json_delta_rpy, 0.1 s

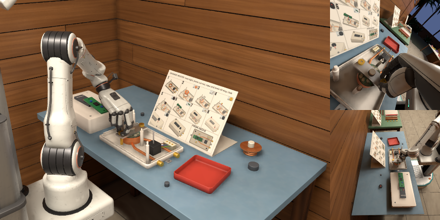R 438 178 77, -1 1 -100, 15 -99 -1, 14, tips 24 49 176, 33 83 177, 8 86 176, -14 57 87, -30 57 78. Base. Camera -384 -929 787, 64 65 -41, 72 -70 2

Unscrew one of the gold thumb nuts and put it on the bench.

{"arm": {"position": {"x": 0.2, "y": 0.7, "z": 0.2}, "rotation": {"roll": 0.3, "pitch": 0.0, "yaw": 12.0}, "grip": 0.00, "thumb": {"thumb_x": -1.2, "thumb_y": 0.1, "thumb_z": -0.3}, "ring": {"ring_x": 0.1, "ring_y": 0.0, "ring_z": -1.5}, "little": {"little_x": 0.0, "little_y": 0.4, "little_z": -1.3}}}
